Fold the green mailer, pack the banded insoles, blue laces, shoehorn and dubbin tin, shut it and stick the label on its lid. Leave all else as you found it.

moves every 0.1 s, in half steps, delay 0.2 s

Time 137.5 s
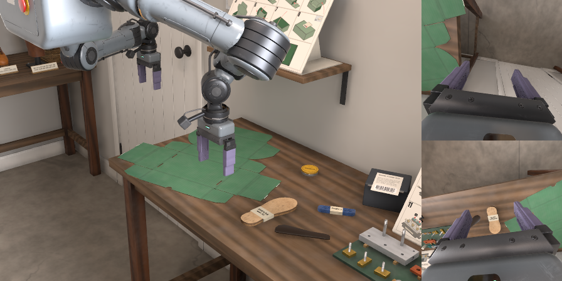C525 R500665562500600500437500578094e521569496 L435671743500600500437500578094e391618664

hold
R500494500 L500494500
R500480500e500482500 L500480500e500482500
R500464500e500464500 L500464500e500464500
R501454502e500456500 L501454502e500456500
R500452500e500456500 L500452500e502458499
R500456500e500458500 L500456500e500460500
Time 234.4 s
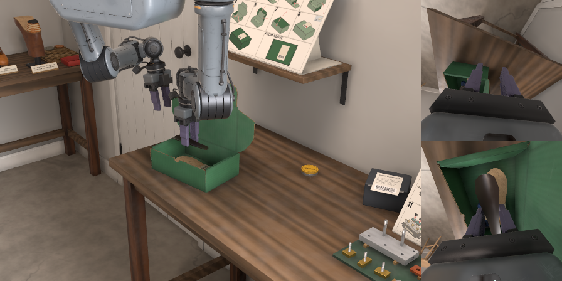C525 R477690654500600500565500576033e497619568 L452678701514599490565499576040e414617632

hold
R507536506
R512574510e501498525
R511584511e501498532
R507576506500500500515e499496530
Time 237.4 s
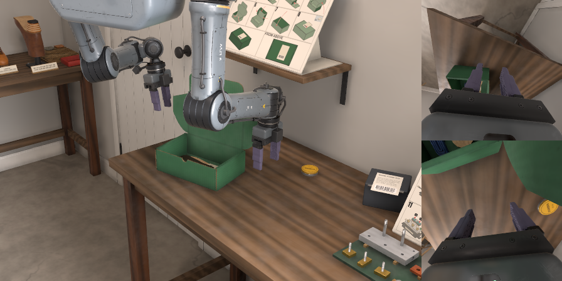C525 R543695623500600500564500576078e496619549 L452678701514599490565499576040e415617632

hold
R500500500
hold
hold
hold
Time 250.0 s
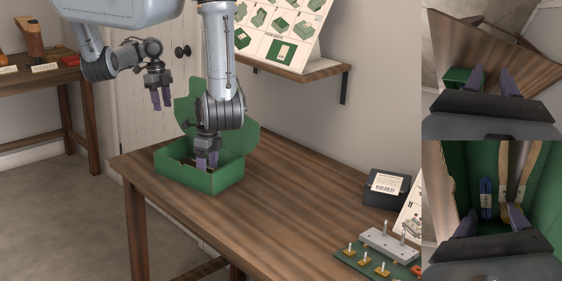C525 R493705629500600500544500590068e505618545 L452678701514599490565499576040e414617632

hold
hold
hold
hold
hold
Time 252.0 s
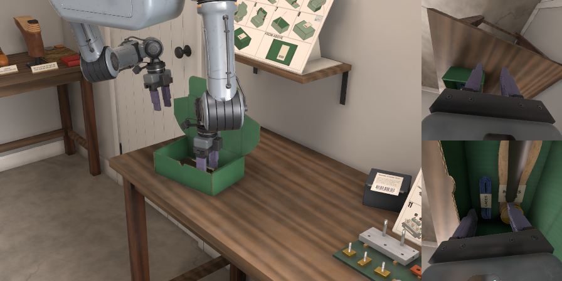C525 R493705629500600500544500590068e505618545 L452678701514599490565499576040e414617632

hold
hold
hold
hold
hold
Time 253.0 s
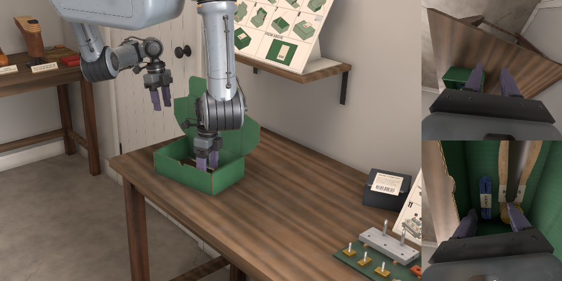C525 R493705629500600500544500590068e505618545 L452678701514599490565499576040e414617632

hold
hold
hold
hold
hold
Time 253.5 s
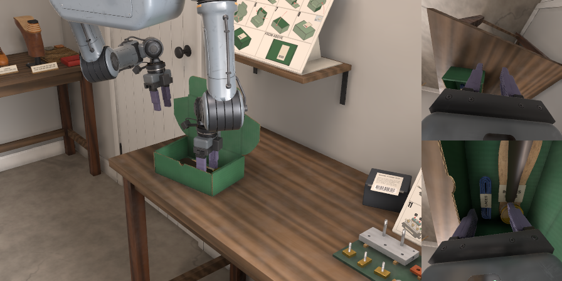C525 R493705629500600500544500590068e505618545 L452678701514599490565499576040e414617632

hold
hold
hold
hold
Le496502489
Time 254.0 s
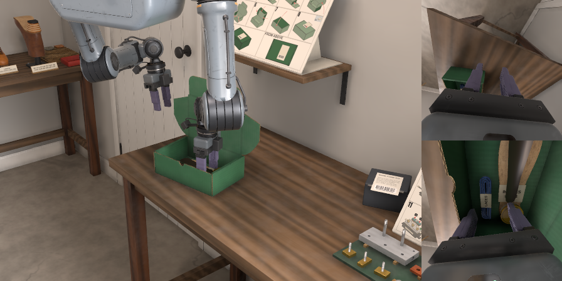C525 R493705629500600500544500590068e505618545 L452678701514599490565499576040e414617632

Le492504479
R500500500 Le492504478
Le490504480
Le489502483
Le490502485
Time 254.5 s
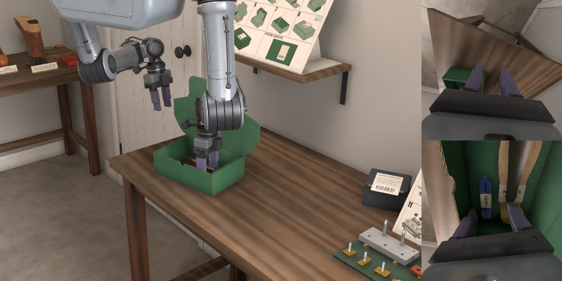C525 R493705629500600500544500590068e505618545 L452678701514599490565499576040e413618628

Le488502485
hold
Le489502489
hold
R500494500 L495500493500498500500
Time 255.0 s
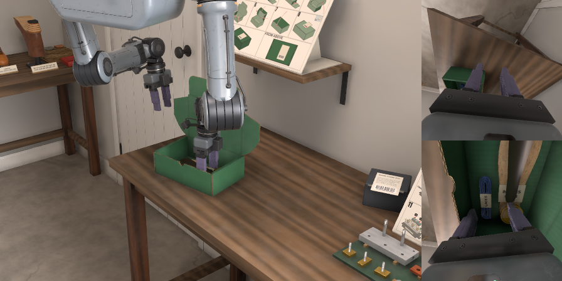C525 R493705629500600500544500590068e505618545 L452678701514599490565499576040e410618624

R500468500 L474500478500494500500e483502466
R501448497 L459500464500490500500e475502450
R500464496 L470502473e481502467
L491500493e488502492
Le491502504
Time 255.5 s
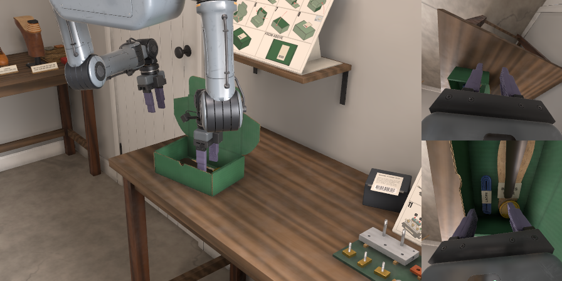C525 R493697628500600500544500590068e504618542 L446678695514598490561499579040e407618616

hold
hold
hold
R499500503e488500496 Le492502507
Re476500494
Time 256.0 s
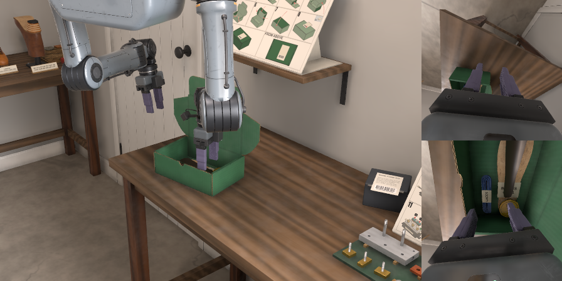C525 R494697629500600500544500590068e504618542 L446678695514599490561499579040e405619616

R497500499e473500495
Re470500499
Re473500502
Re474500505
Re471500509
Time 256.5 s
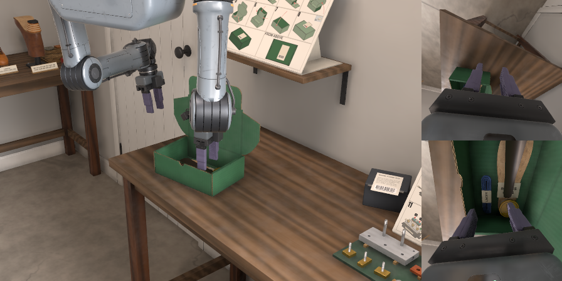C525 R493697629500600500544500590068e496618542 L446678695514599490561499579040e405619617

Re470500511
Re467500515
Re463498516
Re460496519
Re442494528
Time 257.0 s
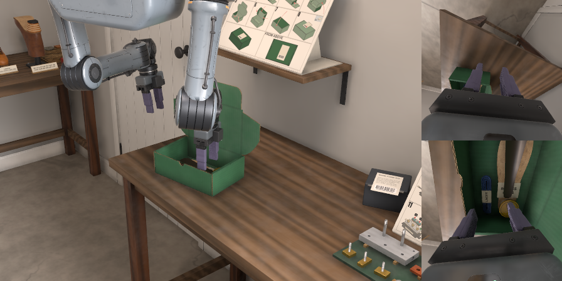C525 R493697629500600500544500590068e489618545 L446678695514599490561499579040e405619617

R496500501500500500472e444492527 L498500501
R509480495500494500500e470498518 L477502479498494501500
R512452491500486500500 L443500451498486501500
R525452482500462500500 L434502439498484501500
R534470477501436502500 L447502449500486500500
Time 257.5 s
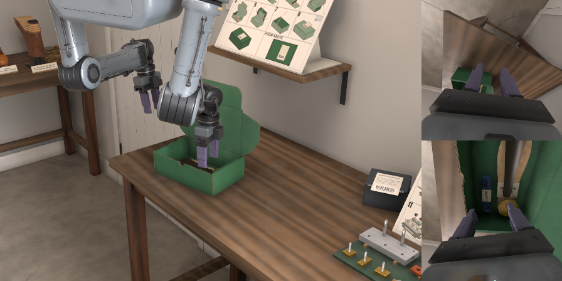C525 R495692628500600501540499592059e483617548 L440678691514599490557500582040e402618611

R536478482503424503500 L469500473500492500500
R533480481503426503500 L486500490
R532480482503430501500
R530482482503432501500
R528482483505434502500
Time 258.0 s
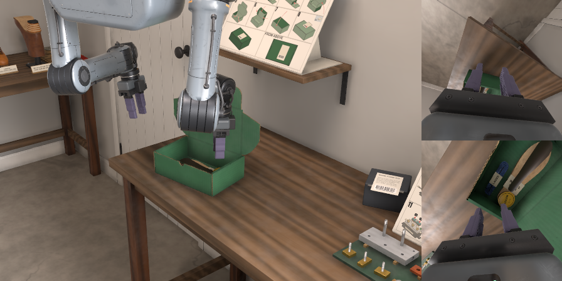C525 R504685622497600502475498597040e491616537 L432678683515598491551500586040e400617602

R527484486505434502500
R525486486504434500500
R526486488504434500500
R524486489504434500500
R522488490506434500500 L500500500
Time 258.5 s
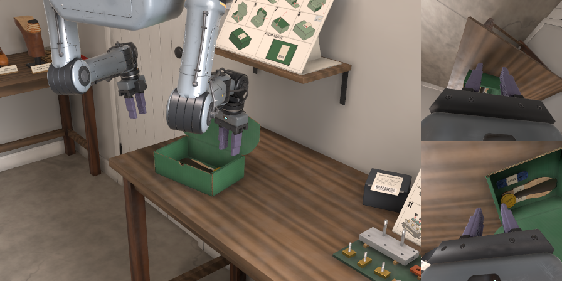C525 R511680618494600503422493563040e484614533 L432678683515598491551500586040e400617602

R520490490506434500500
R518490491506434500500
R517490494506434498500
R515490494507432497500
R516490496508434499500
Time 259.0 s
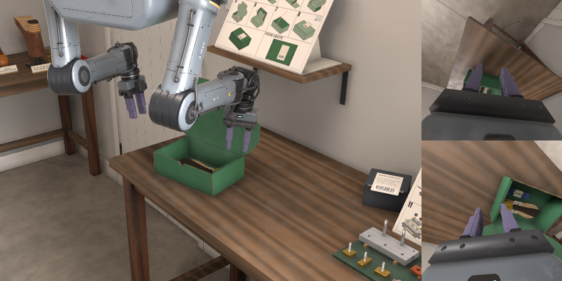C525 R517677616492600505400492504040e476612535 L432678683515598491551500586040e400617602

R512492498506434500500
R510494498506440500500
R506496498504464499500
hold
hold
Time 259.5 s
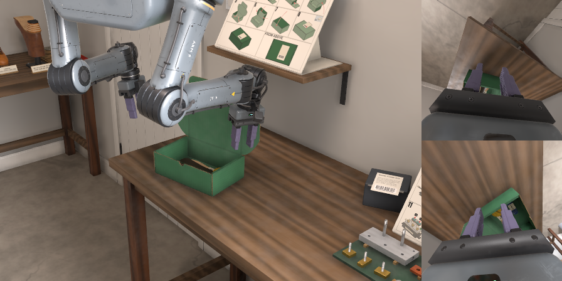C525 R520675615490599506413494452040e470612541 L432678683515598491551500586040e400617602

hold
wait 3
L502500499
hold
hold
hold
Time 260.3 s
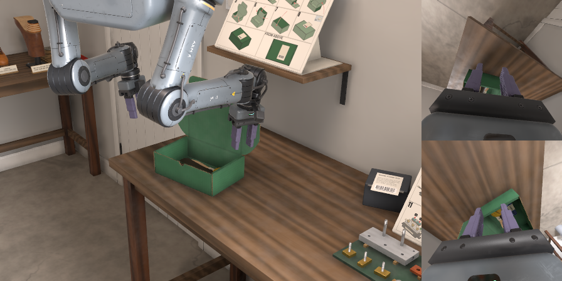C525 R520675615490599506413494451040e470612541 L432678683515598491551500586040e400617602

Re502500495
Re507500491
Re511502489
Re513502489
R500500500e514502491
R502500499500498500500e515502494
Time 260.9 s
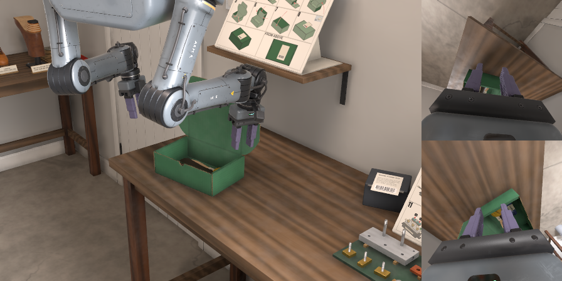C525 R520675615490599506413494451040e472612539 L432679683515598491551500586040e400617602

R503500501504482499500e504502500
R505498502506462500500
R506496500506452500500
R507496502506448500500e490500514
R503496503506454498500
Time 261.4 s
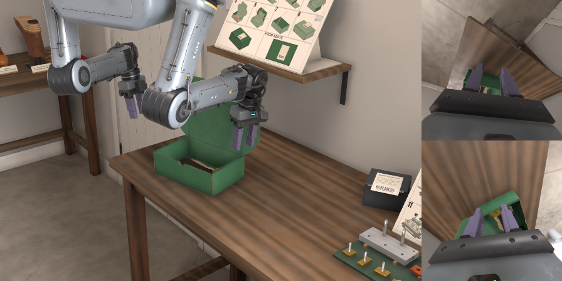C525 R521675615489599507424496435040e471613541 L432678683515598491551500586040e400617602

R500498504506464498500
R499500503504478499500
hold
hold
R499500498500500500500
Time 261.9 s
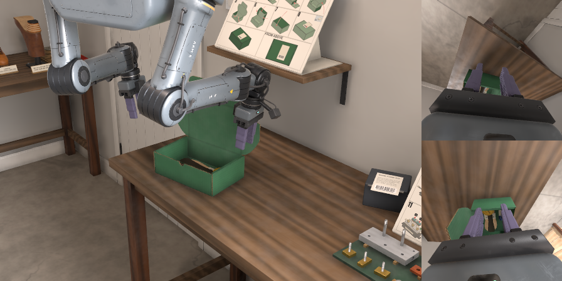C525 R521674616488599508449500414040e470612543 L432678683515598491551500586040e400617602

hold
R500492500e506494498 L500492500e495494504
R501478502e506480498 L500478500e495480504
R501466502e502466499 L501468502e498466501
R500468500e500466500 L500470500e500466500
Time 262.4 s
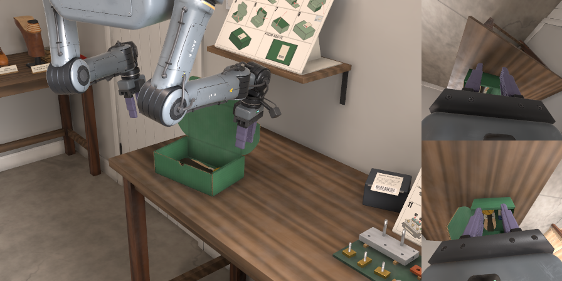C525 R521672616488599508449500414040e471611542 L432676683515598491551500586040e399615602

R500480500e500478500 L500480500e500478500
Re500492500
hold
hold
hold
